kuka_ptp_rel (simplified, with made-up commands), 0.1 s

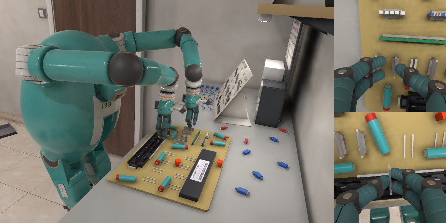R joints 101 28 -89 100 -87 78 3, 367 26 66, 1 -7 -100, 0 -100 7, 0, tips 0 -8 145, 12 7 146, -12 7 146. L joints 96 59 -95 108 -89 73 -22, 433 185 62, 2 8 -100, 0 -100 -8, 14, tips 0 16 145, 12 -15 146, -12 -15 146. Torso joints 487. Base. Camera 680 -846 550, -31 87 -38, 93 35 6

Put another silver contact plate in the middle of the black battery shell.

R: PTP_REL {A1 -0.03, A2 3.36, A3 -1.18, A4 4.83, A5 -0.88, A6 -1.04, A7 1.19}
L: PTP_REL {A1 -0.13, A2 -0.11, A3 -0.15, A4 0.72, A5 -0.41, A6 -0.12, A7 1.09}
L: GRIP(13.4)
